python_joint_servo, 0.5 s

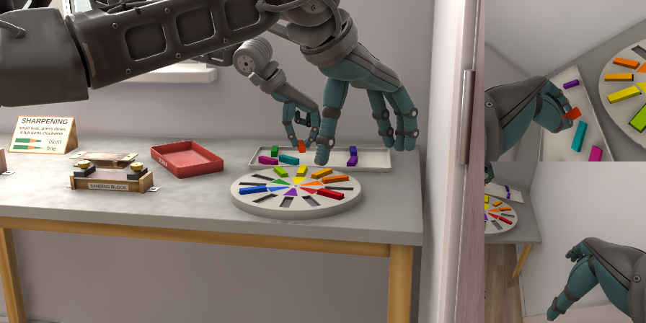R joints -48 31 32 144 49 -65 -9, 300 -353 217, 0 -1 -100, 96 29 0, 96, tips 15 -12 123, 21 106 124, 4 106 125, -13 107 122. L joints 3 50 -38 109 21 -47 33, 450 244 58, 0 1 -100, -96 27 0, 11, tips 15 -34 125, 23 -60 125, 6 -60 125, -10 -41 59. Torso joints 532. Base. Camera -27 -1016 428, 25 92 -30, 96 -27 -4
right.servo_j([-0.832, 0.534, 0.551, 2.511, 0.855, -1.139, -0.154])
right.gripper.move(0.096)
right.move_thumb(0.015, -0.012, 0.123)
right.move_index(0.021, 0.106, 0.124)
right.move_middle(0.004, 0.106, 0.125)
right.move_ring(-0.013, 0.107, 0.122)
left.servo_j([0.059, 0.870, -0.659, 1.900, 0.363, -0.812, 0.568])
left.gripper.move(0.011)
left.move_thumb(0.015, -0.034, 0.125)
left.move_index(0.023, -0.060, 0.125)
left.move_middle(0.006, -0.060, 0.125)
left.move_ring(-0.010, -0.041, 0.059)
torso.move(0.532)
base.move(0.000, 0.000, 0.000)

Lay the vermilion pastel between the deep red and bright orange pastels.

left.servo_j([0.413, 0.851, -1.000, 1.762, 0.995, -0.702, -0.280])
left.gripper.move(0.000)
left.move_thumb(0.016, -0.042, 0.122)
left.move_index(0.023, -0.057, 0.124)
left.move_middle(0.006, -0.057, 0.124)
